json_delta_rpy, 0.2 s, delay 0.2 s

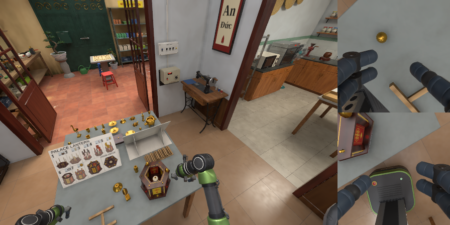R 463 -127 1097, 17 -2 -99, -9 -100 0, 53, tips 0 -36 145, 12 35 146, -12 34 146. L 369 530 953, 2 13 -99, 92 -39 -3, 38, tips 0 28 145, 12 -27 146, -12 -27 146. Base. Head -6 38. Camera 119 -8 1841, 78 -9 -61, -11 -99 0

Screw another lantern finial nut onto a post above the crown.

{"right": {"position": {"x": 0.0, "y": 0.3, "z": 0.0}}, "left": {"position": {"x": -3.6, "y": 5.5, "z": -26.9}, "rotation": {"roll": -1.6, "pitch": -0.1, "yaw": 3.5}}}
